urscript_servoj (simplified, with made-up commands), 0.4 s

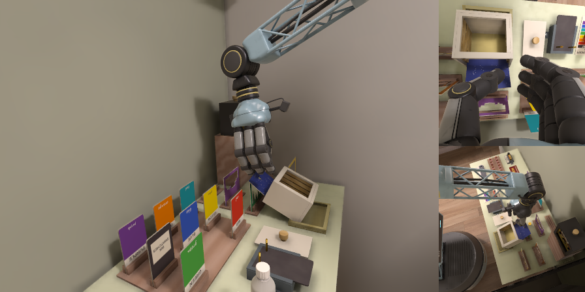R joints 6 28 8 88 1 79 -96, 692 23 162, -26 8 -96, -11 99 11, 24, tips 0 -25 176, 30 23 178, 0 23 178, -30 23 178. Torso joints 236. Base. Camera 413 571 386, 59 -76 -27, -80 -60 -6
servoj([0.1006, 0.4935, 0.1445, 1.5391, 0.0188, 1.3786, -1.6680])
rq_move(214)
set_thumb([0.000, -0.025, 0.176])
set_index([0.030, 0.023, 0.178])
set_middle([0.000, 0.023, 0.178])
set_ring([-0.030, 0.023, 0.178])
set_torso([0.236])
set_base([0.000, 0.000, 0.0000])

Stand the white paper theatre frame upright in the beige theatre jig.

servoj([0.0879, 0.5578, 0.1393, 1.4838, 0.0060, 1.4734, -1.6493])
set_base([0.000, 0.000, 0.0004])
